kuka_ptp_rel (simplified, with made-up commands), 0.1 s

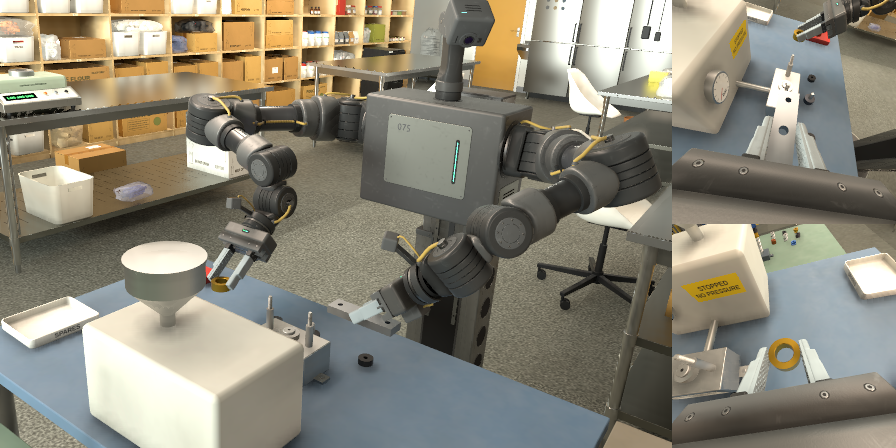R joints 94 30 -107 120 -72 -55 -5, 602 -190 953, 78 2 -63, 3 -100 1, 41. L joints 106 37 -125 83 -17 44 -108, 619 161 1011, 0 -76 -64, -100 0 0, 32. Torso joints 717. Base. Camera 1436 659 1516, -77 -53 -34, -58 81 5

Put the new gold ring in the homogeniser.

R: PTP_REL {A1 3.14, A2 -5.90, A3 -4.38, A4 0.86, A5 -0.69, A6 1.51, A7 8.19}
R: GRIP(31.2)
L: PTP_REL {A1 -0.07, A2 -0.09, A3 0.01, A4 -0.03, A5 0.01, A6 -0.08, A7 0.01}
L: GRIP(0.0)
